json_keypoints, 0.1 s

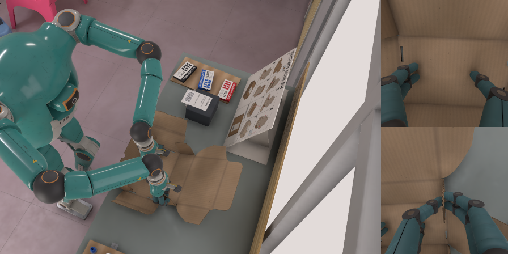R 617 -165 71, 19 0 -98, 2 -100 0, 0, tips 0 -10 146, 12 6 145, -12 5 147. L 521 -35 20, 20 3 -98, 2 -100 -2, 100, tips 0 59 145, 12 -58 147, -12 -58 146. Base. Camera 813 -632 1358, -14 52 -84, 93 36 6
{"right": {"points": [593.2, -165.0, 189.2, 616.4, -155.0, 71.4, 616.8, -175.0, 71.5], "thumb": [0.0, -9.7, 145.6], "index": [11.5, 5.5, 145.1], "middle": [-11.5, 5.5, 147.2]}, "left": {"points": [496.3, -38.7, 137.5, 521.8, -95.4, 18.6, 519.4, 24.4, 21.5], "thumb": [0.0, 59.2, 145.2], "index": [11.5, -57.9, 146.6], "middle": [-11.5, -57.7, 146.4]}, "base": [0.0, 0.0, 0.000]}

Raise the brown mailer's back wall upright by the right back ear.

{"right": {"points": [563.9, -165.9, 189.2, 593.8, -155.5, 73.0, 594.2, -175.7, 73.0], "thumb": [0.0, 2.1, 139.8], "index": [11.5, -1.1, 142.5], "middle": [-11.5, -6.2, 141.3]}, "left": {"points": [496.1, -36.7, 120.4, 521.6, -88.0, 2.8, 519.5, 16.6, 3.2], "thumb": [0.0, 59.3, 144.8], "index": [11.5, -58.0, 146.5], "middle": [-11.5, -39.7, 149.6]}, "base": [-0.1, 0.2, 0.000]}
